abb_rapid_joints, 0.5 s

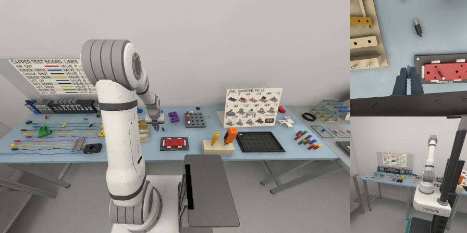R joints 92 22 125 1 33 -6, 46 -420 118, 1 0 -100, -100 -5 -1, 6. Torso joints 525. Base. Head -90 46. Camera -76 69 738, 0 -70 -72, -100 0 0
MoveAbsJ [92.1,22.2,124.8,0.9,32.8,-5.7], vmax, fine, tool0;
g_MoveTo 6.5;
Set_torso [524.8];
Set_base [0.0,0.0,0.0];
Set_head [-90.0,45.9];

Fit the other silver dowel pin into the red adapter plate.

MoveAbsJ [111.0,23.3,128.3,0.2,28.1,-22.3], vmax, fine, tool0;
g_MoveTo 0.5;
Set_head [-89.9,45.9];
